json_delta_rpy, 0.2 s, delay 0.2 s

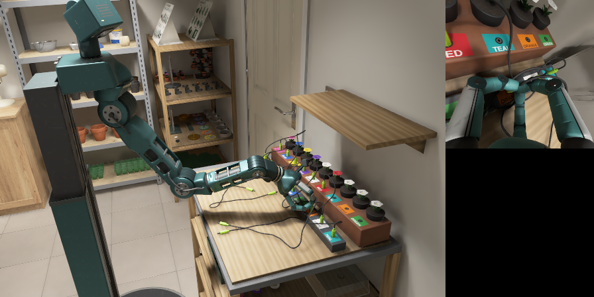R 675 -255 78, 54 -61 -58, -71 -70 8, 0, tips 0 -10 136, 1 0 136, -8 4 136. Base. Camera 115 -1185 808, 23 87 -43, 96 -28 -5

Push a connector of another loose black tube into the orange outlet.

{"arm": {"thumb": {"thumb_x": 0.0, "thumb_y": -2.3, "thumb_z": 1.3}, "index": {"index_x": 3.0, "index_y": 2.0, "index_z": 3.3}, "middle": {"middle_x": -2.9, "middle_y": 1.0, "middle_z": 2.2}}}
